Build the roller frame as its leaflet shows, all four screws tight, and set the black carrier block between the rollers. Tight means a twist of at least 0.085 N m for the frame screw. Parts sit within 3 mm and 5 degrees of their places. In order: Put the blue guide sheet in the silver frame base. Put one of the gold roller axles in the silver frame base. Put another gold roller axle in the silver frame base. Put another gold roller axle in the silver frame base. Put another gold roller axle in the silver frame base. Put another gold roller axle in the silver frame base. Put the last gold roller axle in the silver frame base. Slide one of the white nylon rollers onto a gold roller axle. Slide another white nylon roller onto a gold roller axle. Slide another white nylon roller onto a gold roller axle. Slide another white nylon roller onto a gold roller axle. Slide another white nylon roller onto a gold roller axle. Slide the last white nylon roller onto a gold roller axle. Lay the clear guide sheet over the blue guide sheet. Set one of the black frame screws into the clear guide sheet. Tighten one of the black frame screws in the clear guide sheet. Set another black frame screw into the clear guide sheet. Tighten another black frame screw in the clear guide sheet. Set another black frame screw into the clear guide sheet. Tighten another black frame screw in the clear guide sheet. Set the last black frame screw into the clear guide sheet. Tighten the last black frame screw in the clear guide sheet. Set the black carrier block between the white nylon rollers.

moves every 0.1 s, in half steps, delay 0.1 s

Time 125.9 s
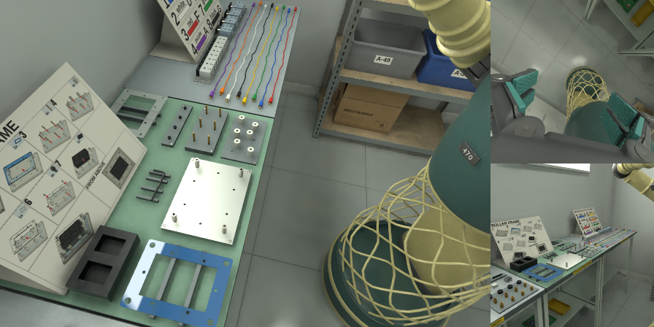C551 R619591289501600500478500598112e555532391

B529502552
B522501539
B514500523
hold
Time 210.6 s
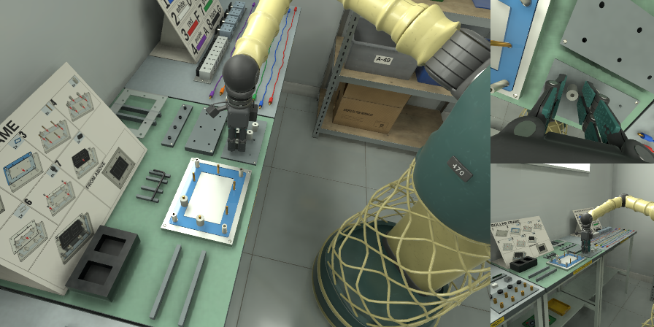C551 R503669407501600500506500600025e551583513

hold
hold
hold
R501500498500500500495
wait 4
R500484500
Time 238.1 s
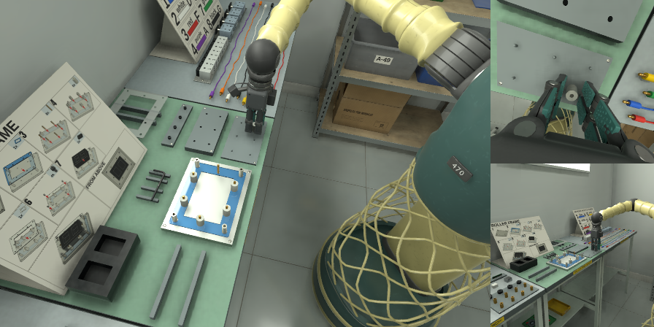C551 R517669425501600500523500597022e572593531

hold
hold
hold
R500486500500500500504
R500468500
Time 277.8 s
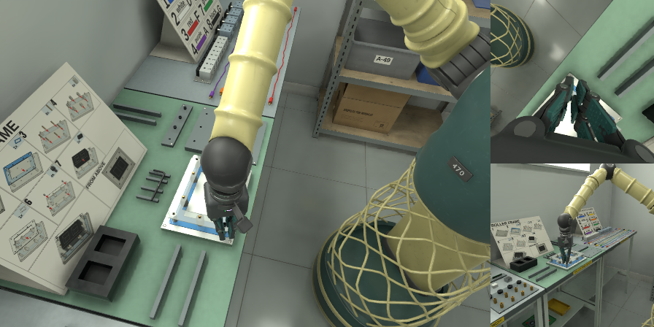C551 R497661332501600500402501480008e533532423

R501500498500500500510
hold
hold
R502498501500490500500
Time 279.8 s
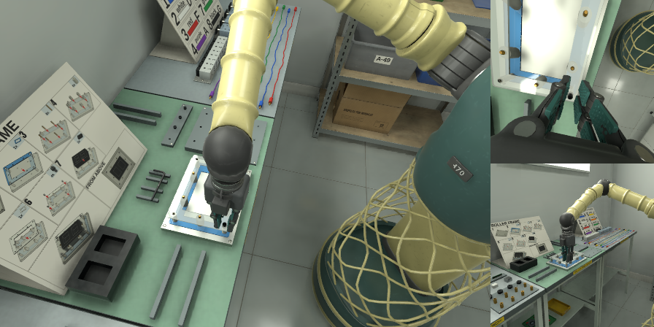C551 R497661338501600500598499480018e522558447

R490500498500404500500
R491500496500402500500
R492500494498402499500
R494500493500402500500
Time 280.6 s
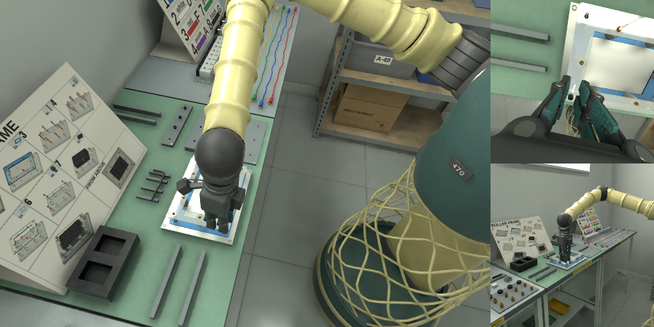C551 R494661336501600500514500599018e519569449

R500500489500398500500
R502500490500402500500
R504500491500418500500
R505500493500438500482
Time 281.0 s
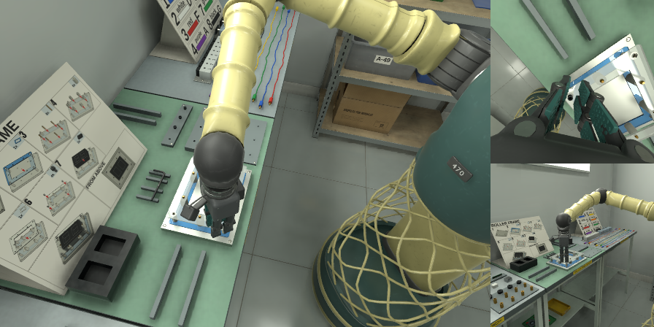C551 R494661334501600500445500584018e517573448

R503500497500466500500
hold
hold
R502500501500506500500
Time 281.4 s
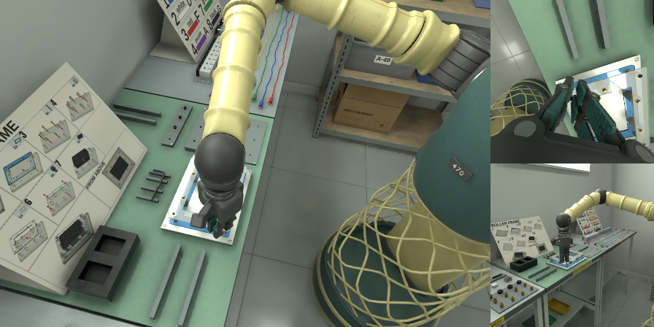C551 R495661333501600500433501575008e517574448

R499500502500530500500
R498500504500556500500
R499500506500580500500
R499500508500596500500
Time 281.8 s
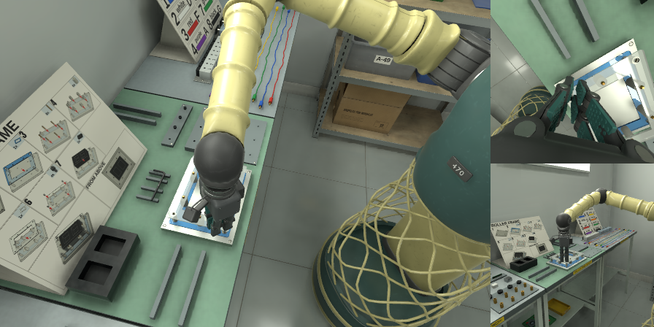C551 R494661334501600500459501591008e518572448

R500500509500600500500e505486504
R503500508501602498500e505486504
R505500509501602498500
R508500508502602501500
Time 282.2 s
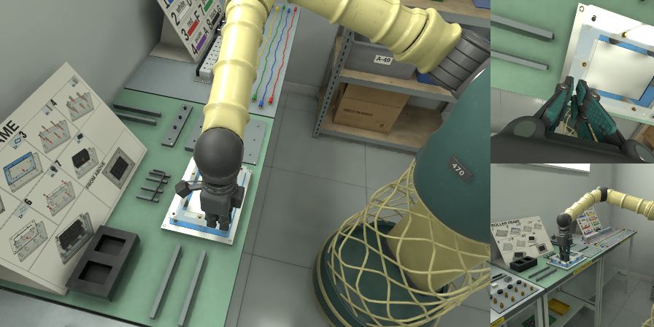C551 R494661337501600499543500590008e519568449

R508500506502602501500
R509500504501598498500
R510500502501598498500
R511500500500598500500e504484495
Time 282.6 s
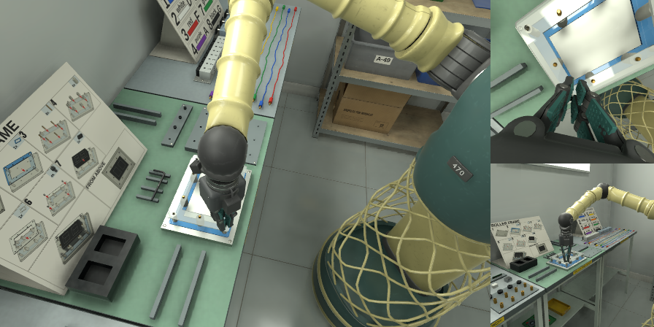C551 R495661338501600500590500544008e520564449

R512500498500598500500e505482493
R511500496500598500500
R511500494500598500500
R510500491500598500500
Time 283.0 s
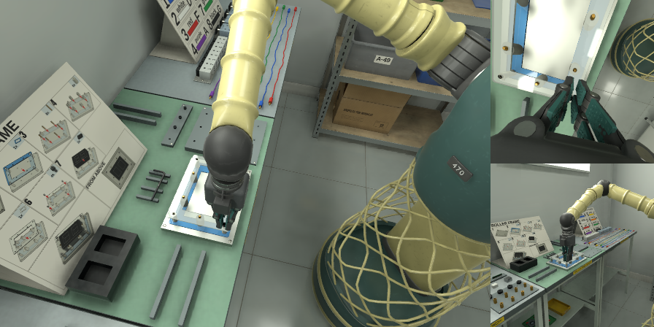C551 R498661338500600500595500470008e522559447

R508500491498600499500
R507500490498600499500
R506500487500602500500
R504500486500604500500
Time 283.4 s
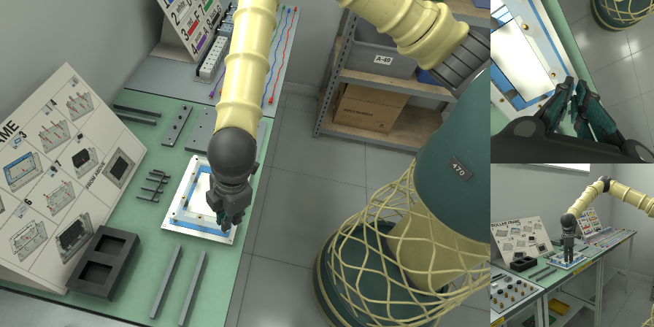C551 R499661337501600500547500412008e524552443

R501500487500602500500
R499500487500602500500
R497500488500604500500
R494500489500606500500
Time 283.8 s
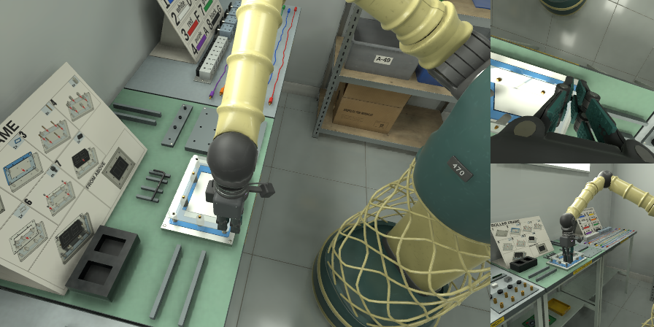C551 R500661334501600500470500405008e526544436

R493502491502608501500
R491502490502608501500
R492502494502592501500
R493502495502570501500
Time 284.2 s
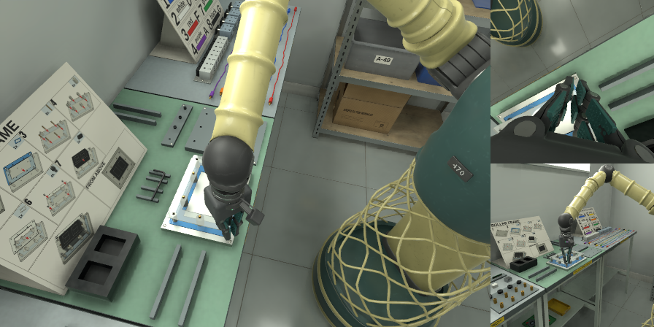C551 R498661332501600500407501463008e531535426

R496500498501540503500
R498500499499514502500
hold
hold
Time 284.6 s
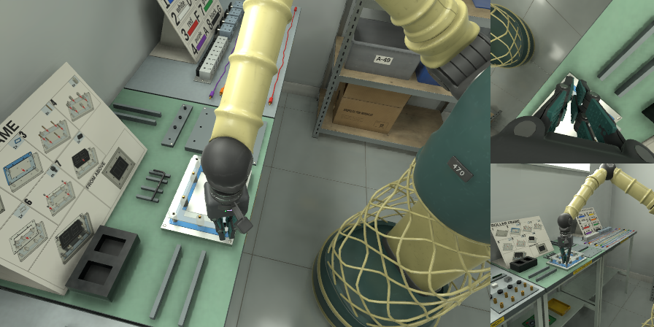C551 R497661332501600500402501480008e532532423

R501500498500498500514
R501500498500498500510
R500502500500500500500
hold
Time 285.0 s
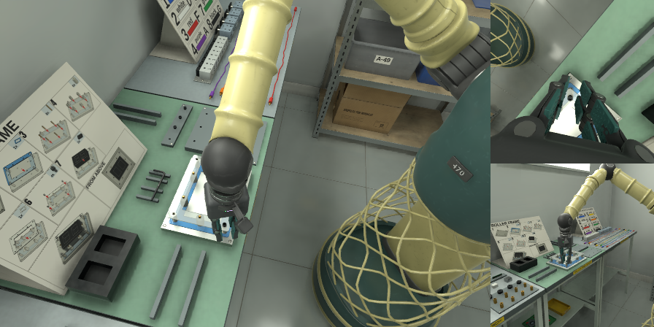C551 R497661332501600500402501480018e532532423

R502498501500488500500
R504498500500462500500
R506500502500434500500
R508500506500410500500
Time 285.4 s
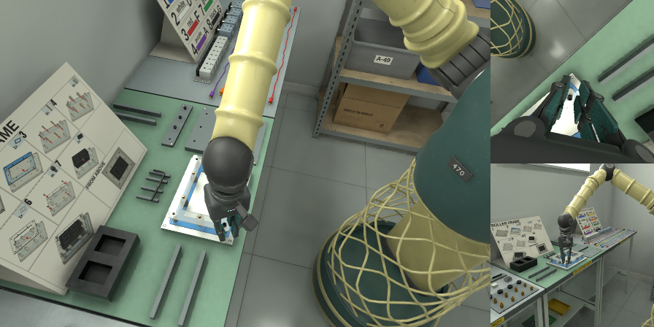C551 R498661332501600500412501453018e531535426

R509500508500394500500
R508500508498392499500
R506500507498394499500
R502500510500396500500
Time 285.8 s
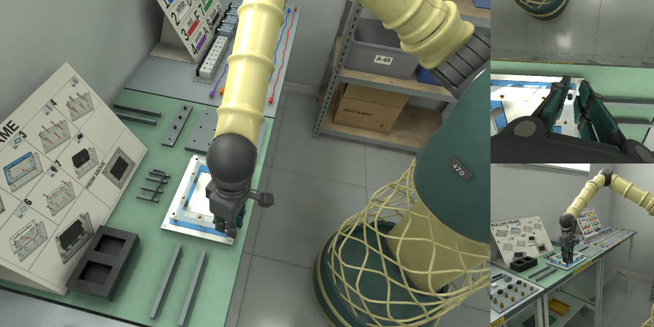C551 R499661334501600500464500407018e527542434

R500500511500398500500
R500500509500398500500
R498500510500398500500
R494500508500398500500
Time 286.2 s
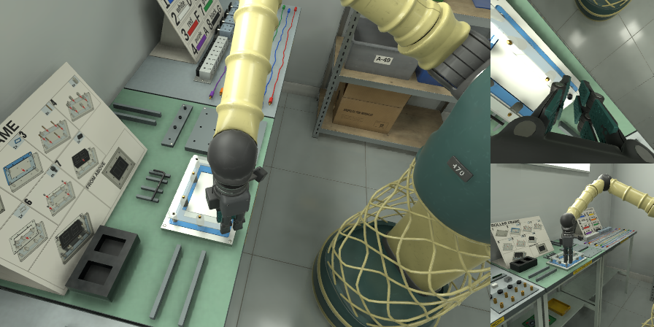C551 R499661337501600500550500413018e524551443

R493500506500398500500
R493500506500400500500
R492500503498402499500
R490500502500402500500
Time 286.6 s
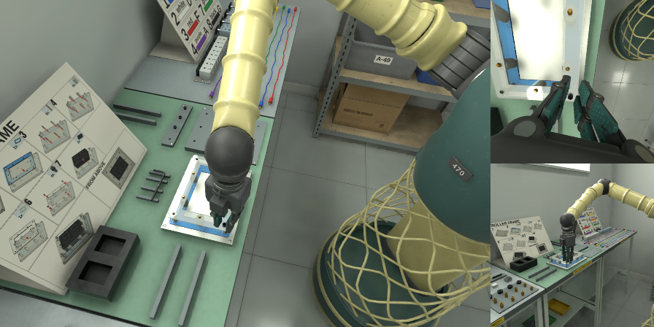C551 R498661338501600500596499473018e522558447

R491502500500402500500e491532511
R491500496500404500500e491532511
R491500496500404500500
R492500494500402500500
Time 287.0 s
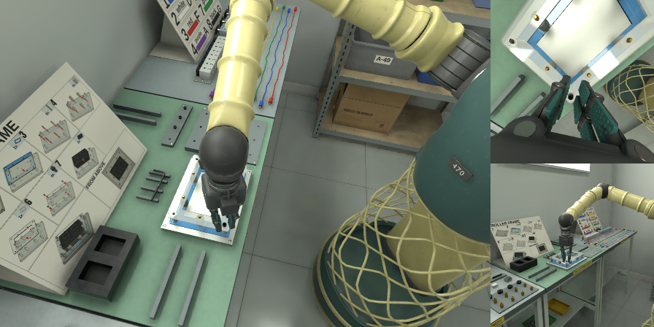C551 R496661338501600500593499537018e520563449

R494500493500400500500
R494500493500400500500
R495500491500400500500
R498500490500398500500
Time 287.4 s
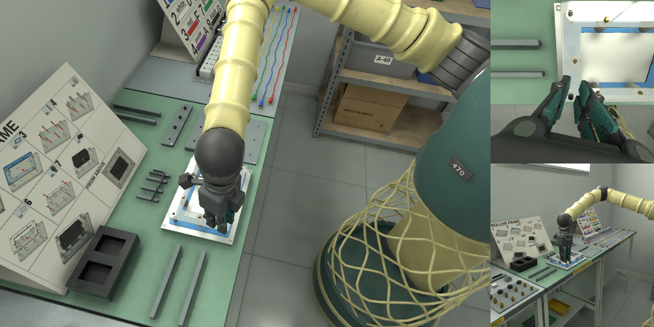C551 R494661336501600500532500595018e519569449

R500500489500398500500
R503500488500398500500
R504500491500404500500
R504500491500418500500
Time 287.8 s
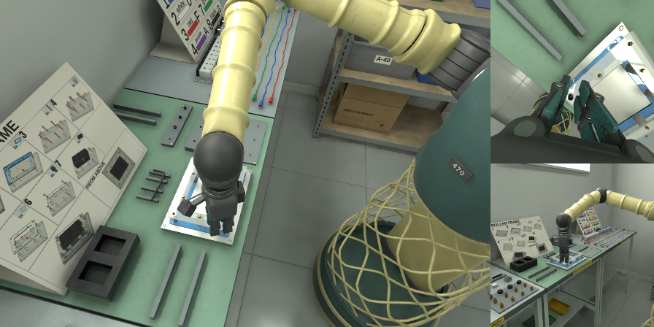C551 R494661334501600500457500590018e518572448

R505500493500440500482e497516503
R503500497500470500500
R500500500
hold
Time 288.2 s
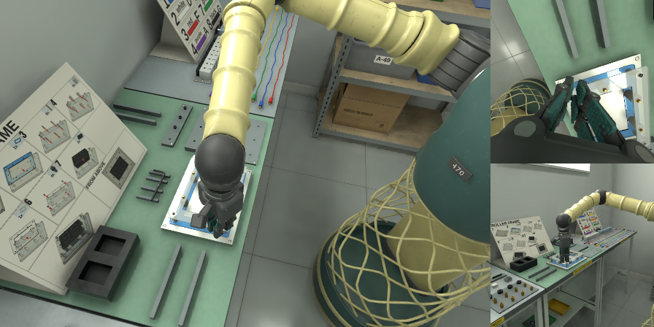C551 R495661333501600500433500575008e517574448

R500500500498508499500
R499500502498532499500
R498500504500558500500
R498500506502580501500
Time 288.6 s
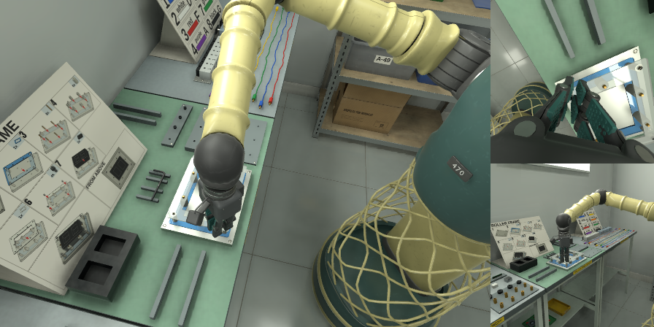C551 R494661334501600500447501585008e517574448

R499500508502594501500
R500500509500598500500
R503500508500600500500
R503500508500600500500
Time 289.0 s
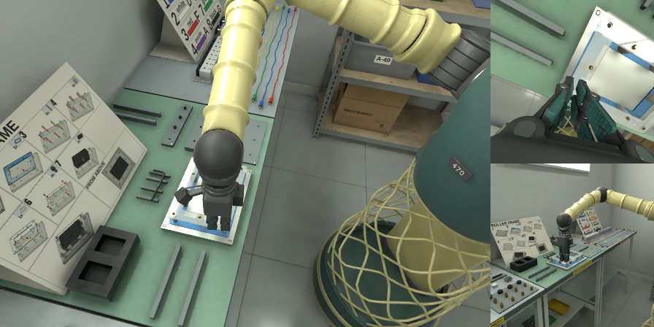C551 R494661336501600499525500597008e519569449

R506500507500600500500
R508500506503602499500e504484500
R509500504501602498500
R510500502500600500500
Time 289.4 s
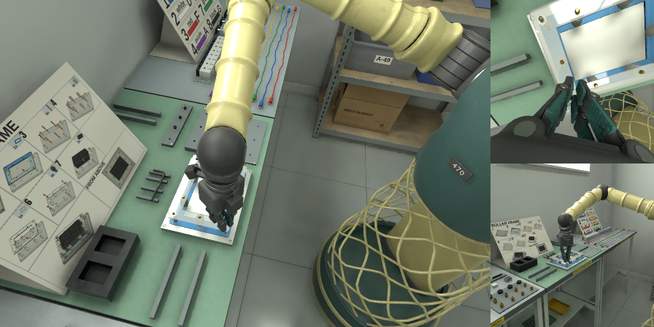C551 R495661338501600500580500559008e520566449

R511500500500600500500
R512500498501600498500
R511500496501600498500
R511500496500600500500
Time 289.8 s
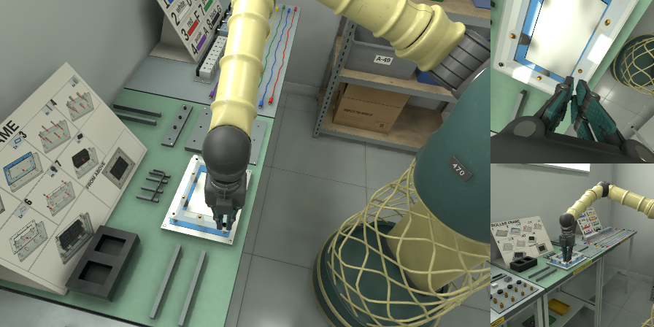C551 R497661338501600500597499477008e522559447

R509500493500600500500
R508500491501600498500
R507500490500600500500
R505500489500600500500
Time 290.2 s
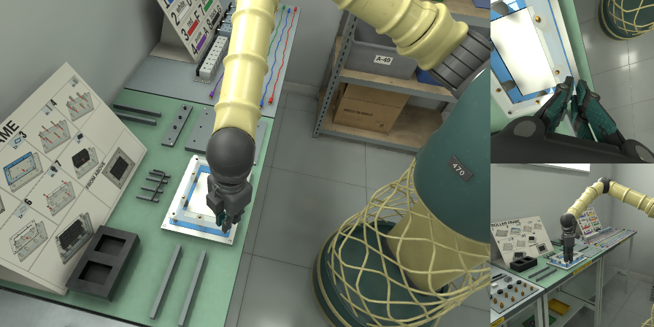C551 R499661337501600500553500415008e524552443

R505500489500588500500
R502500490500572500500
R501500492500548500500
R500500496500520500500
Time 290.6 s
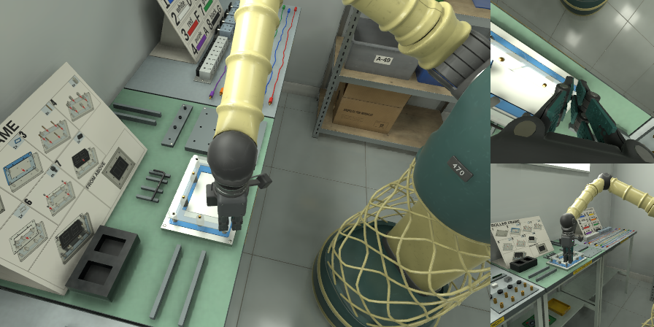C551 R500661335501600500501500400008e525547439

hold
R501500498
hold
R502500496500508500500
R500500496500524500500e500498496
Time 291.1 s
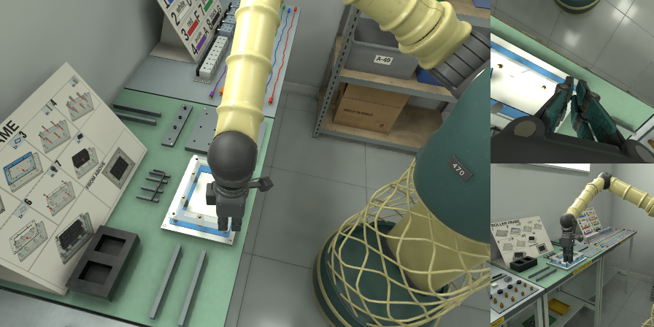C551 R500661335501600500498500400008e525546438

R501500494500532500500
R501500494500534500500
R501500494500536500500
R499500493500536500500
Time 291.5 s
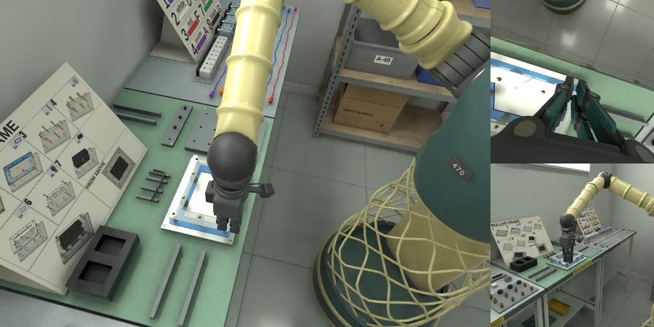C551 R500661335501600500477500403008e526545437

R500500496500530500500
R500500496500520500500
R499500497500514500500
R500500500500496500500
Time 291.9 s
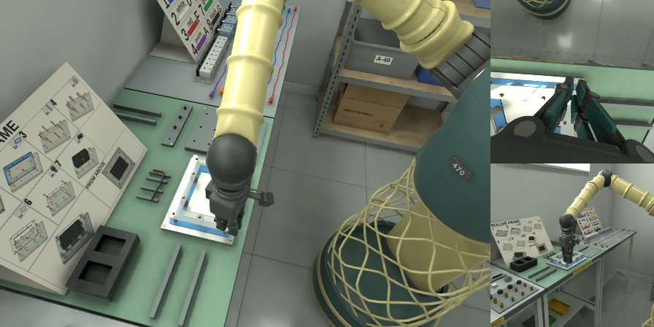C551 R499661334501600500456501410008e527543434

hold
hold
hold
hold
R499500497500516500500
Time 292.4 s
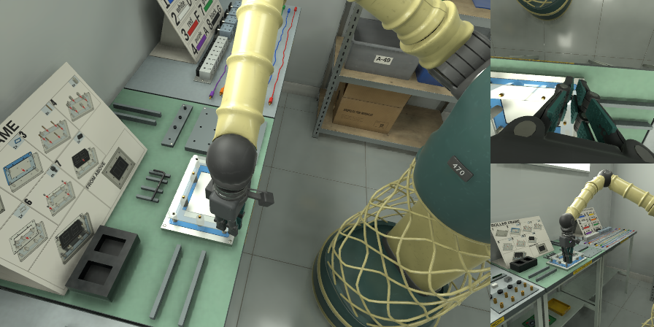C551 R499661334501600500457501410008e527543434

R500500496498530499500
R500500496500536500500
R498500495500538500500
R497500497500536500500
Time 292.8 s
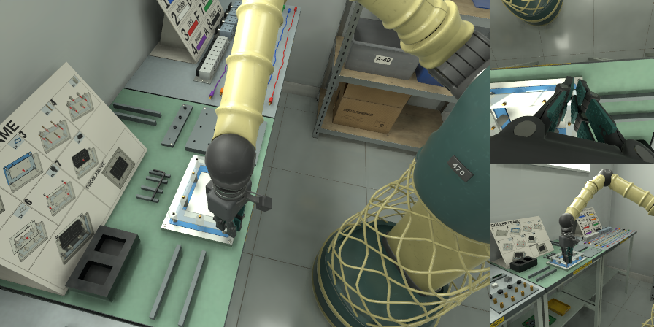C551 R499661333501600500438501421008e528541432

R497500497500534500500
R499500497500522500500
hold
hold
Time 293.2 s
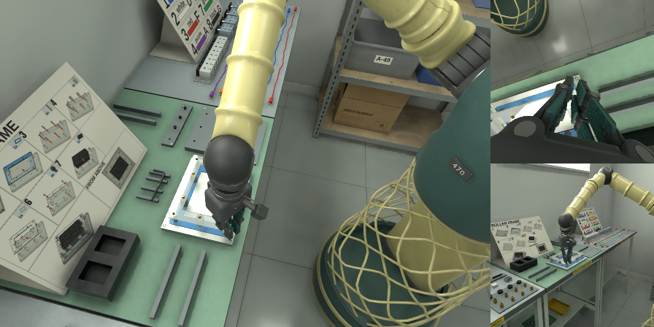C551 R499661333501600500424501435008e528539430

R499500497500516500500
R499500497500530500500
R499500497500522500500
hold
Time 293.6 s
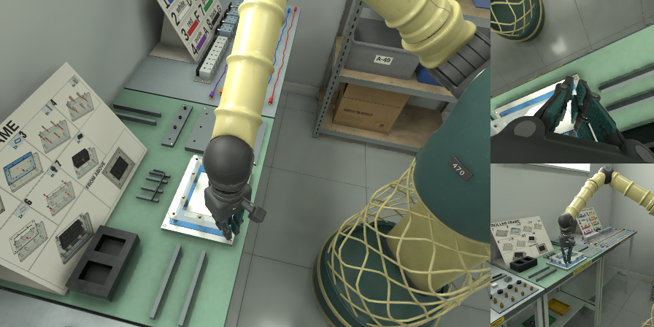C551 R498661333501600500417501444008e529538429

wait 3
R500502500
hold
hold
R500502500499500502515
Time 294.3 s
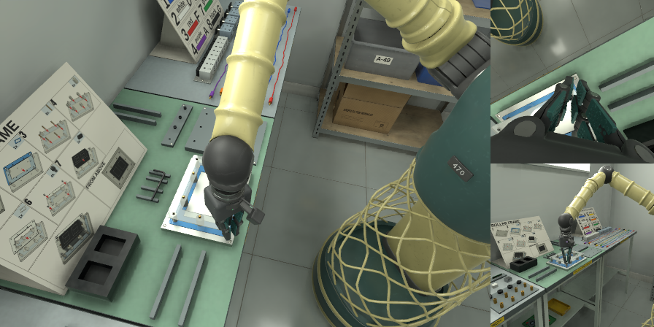C551 R498661333501600500416501446008e529538429

R500502500499500502512
hold
hold
hold
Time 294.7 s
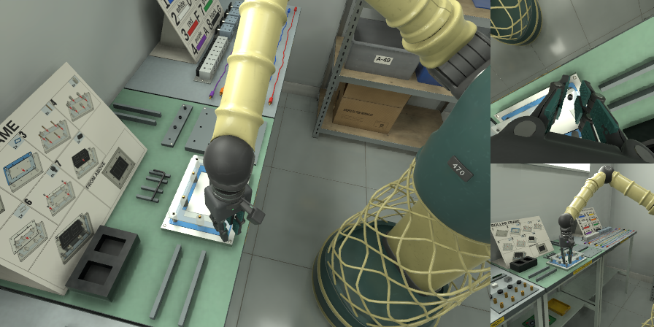C551 R498661333501600499416500446021e529537429

hold
R499486502
R497474512501496498500
R485474539500474500500
R472484569500448500500
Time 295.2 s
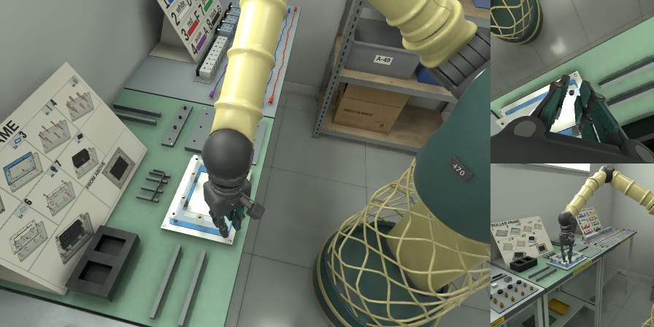C551 R497657337501600500421500439021e530537435

R468494584500428500500
R467498586500414500500
R468498584500408500500
R468500584500410500500
